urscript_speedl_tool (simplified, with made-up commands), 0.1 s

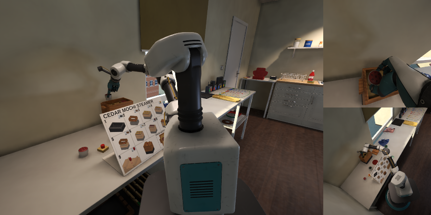R -374 272 1010, -32 94 -9, -25 1 97, 27, tips 16 18 124, 16 74 125, 6 45 63, -10 43 56, -22 42 51. Base. Camera 1399, 0 34 94, 100 -1 0

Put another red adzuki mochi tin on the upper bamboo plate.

speedl(in_tool([-0.040, 0.029, 0.063, 0.10, -0.03, -0.08]), a=5)
rq_move(225)
set_thumb([0.000, 0.000, 0.000])
set_index([0.000, 0.000, 0.000])
set_middle([0.000, 0.000, 0.000])
set_ring([0.000, 0.000, 0.000])
set_little([0.000, 0.000, 0.000])
set_base([0.000, 0.000, 0.00])
